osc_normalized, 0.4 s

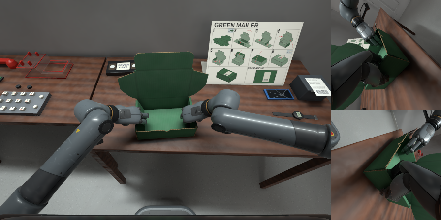R 507 -110 34, 44 -8 -89, -7 99 -13, 5, tips 17 32 123, 24 54 123, 6 53 124, -14 43 56. L 483 126 53, 43 1 -90, -13 99 -5, 15, tips 15 -45 121, 26 -78 125, 6 -76 123, -13 -42 57. Base. Head 0 54. Camera 122 0 638, 58 0 -81, 0 -100 0

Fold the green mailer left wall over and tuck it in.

[0.000, 0.006, 0.000, 0.000, 0.000, 0.000, 1.00, 0.000, 0.000, 0.000, 0.000, 0.000, 0.000, 0.000, 0.000, 0.000, 0.000, 0.000, 0.000, 0.002, 0.010, 0.000, -0.180, -0.019, 0.005, 1.00, 0.000, 0.000, 0.000, 0.000, 0.000, 0.000, 0.000, 0.000, 0.000, 0.000, 0.000, 0.000, 0.000, 0.000, -0.001, 0.000, 0.000]
